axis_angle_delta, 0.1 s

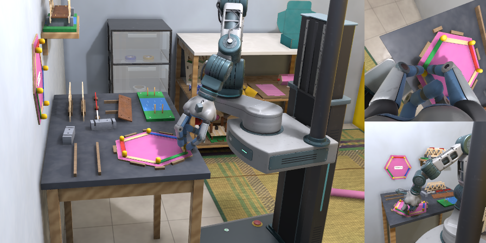R 389 79 821, 39 4 -92, 19 -98 3, 11, tips 0 -17 157, 20 0 157, 0 13 158, 24 0 98. Camera 903 1321 1442, -34 -86 -38, -93 35 4

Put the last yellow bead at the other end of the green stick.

position: 0.0 0.0 -0.3; gripper: 0.0; thumb: 0.0 0.2 -0.1; index: 0.0 0.0 0.0; middle: 0.0 -0.2 -0.1; ring: 0.0 0.0 0.0
